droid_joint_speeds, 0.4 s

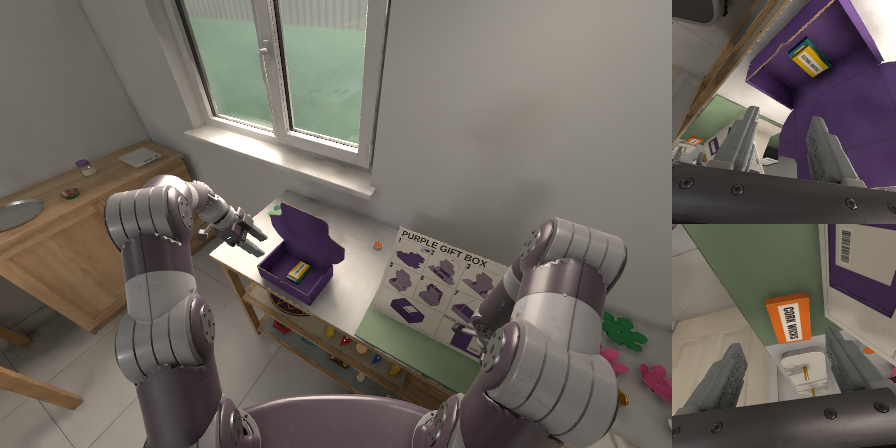R joints 34 22 41 113 100 -27 -10, 227 -417 90, -26 -36 -90, 82 -58 -1, 80. L joints 18 45 -3 84 -147 -63 56, 536 231 249, 7 -50 -87, 100 5 5, 50. Torso joints 748. Base. Camera 25 0 829, 72 0 -69, 1 -100 0

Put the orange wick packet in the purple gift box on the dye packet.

[0.17, 0.20, 0.20, -0.32, -0.31, 0.02, 0.16, 0.30, 0.00, 0.00, 0.00, 0.00, 0.00, 0.00, 0.00, 0.47, 0.000, 0.000, 0.000, 0.000]
